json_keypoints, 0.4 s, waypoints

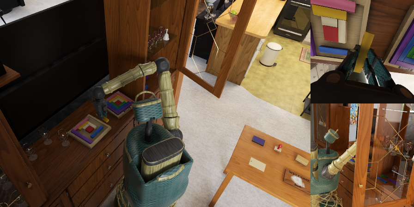R 444 169 1005, 0 -2 -100, 36 -93 2, 23. Base. Camera -717 497 2307, 59 -40 -70, -50 -86 8
{"arm": {"points": [444.2, 170.8, 1125.1, 436.4, 188.7, 1004.8, 451.8, 148.8, 1005.4]}, "base": [0.0, 0.0, 0.000]}

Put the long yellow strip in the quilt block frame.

{"arm": {"points": [462.6, 236.9, 1102.6, 454.5, 252.1, 982.4, 471.8, 219.6, 982.8]}, "base": [0.1, 0.0, 0.000]}
